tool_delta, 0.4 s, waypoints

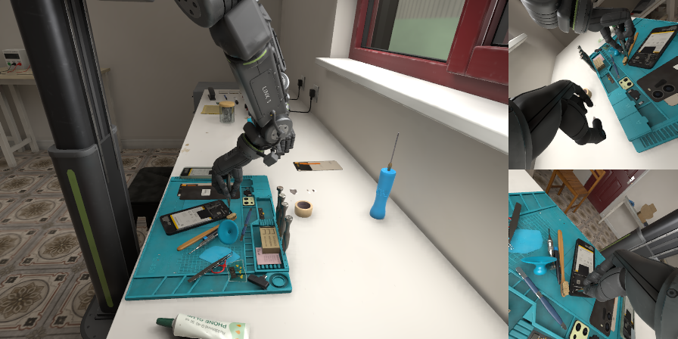R -55 358 582, 0 99 11, -100 1 -6, 1, tips 13 30 105, 19 40 105, 5 47 106, -8 35 52, -18 33 47. L 65 335 743, -6 100 0, -19 -1 98, 14, tips 14 -21 91, 14 -59 92, 5 -37 63, -8 -33 55, -18 -33 50. Base. Camera 1180, 1 45 89, 100 -2 0

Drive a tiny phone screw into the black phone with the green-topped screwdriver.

R499502501504500534499t499504499i500499500m501497499r500500500l500500500 L500500500500500500499t500500500i499501500m500500500r500500500l500501500 B500500500
